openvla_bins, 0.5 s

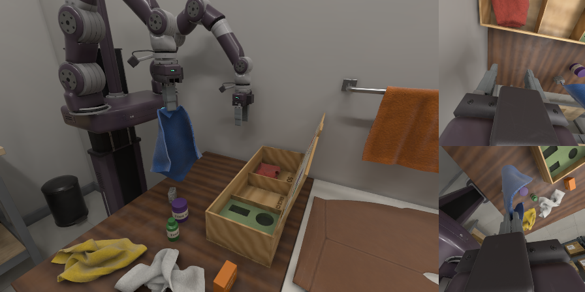R -153 -124 647, 0 92 40, 59 32 -74, 6. L 98 -111 904, 2 91 40, -50 36 -79, 60. Base. Camera 532, -1 -91 -41

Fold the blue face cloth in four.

167 113 160 128 87 110 15 128 128 128 128 128 128 163 128 128 128
